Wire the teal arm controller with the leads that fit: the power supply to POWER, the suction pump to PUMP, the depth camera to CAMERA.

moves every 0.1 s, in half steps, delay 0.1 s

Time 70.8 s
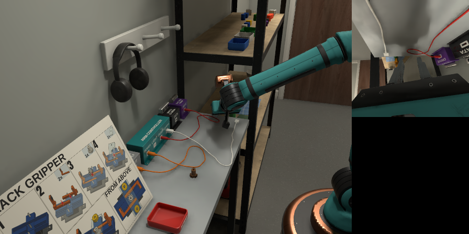C526 R545651553494568573400499493034

R585512527499552497500
R579520530498552499500
R567536531498546499500
R550546529498540499500
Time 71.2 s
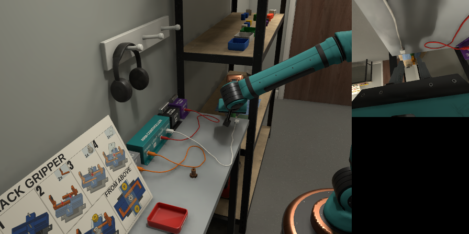C526 R558653557514569571402499521034

R532540521
hold
R507508504500506500500
hold
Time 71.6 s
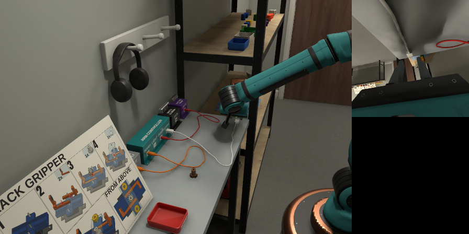C526 R563659561525569568406500534034

hold
hold
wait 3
R504510509
R506520519
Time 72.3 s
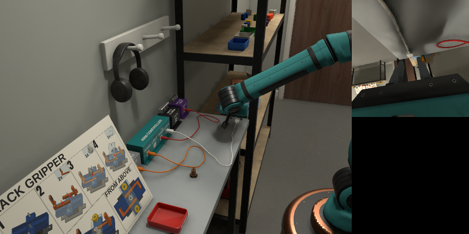C526 R563660561525569568406500535034

R508530524500502500500
R508530523
R507526517
R505520512
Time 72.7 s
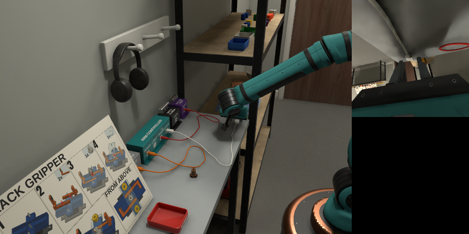C526 R564665565526569567407500536034

R503512506
R504506502
hold
R503498499500500500466
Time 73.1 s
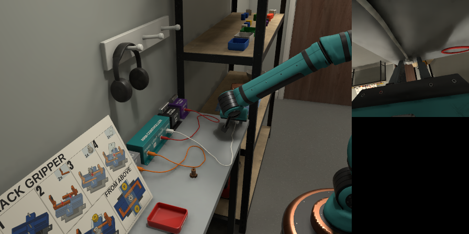C526 R564666565526569567407500536034

hold
hold
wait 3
R496482500
R489464499
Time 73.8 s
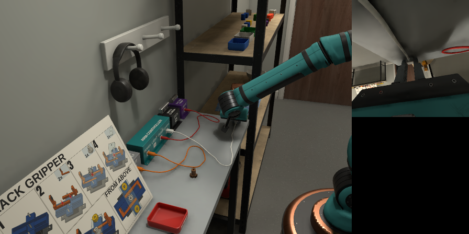C526 R564666565526569567407500536017

R481444497
R480438496
R484452496
R492470498
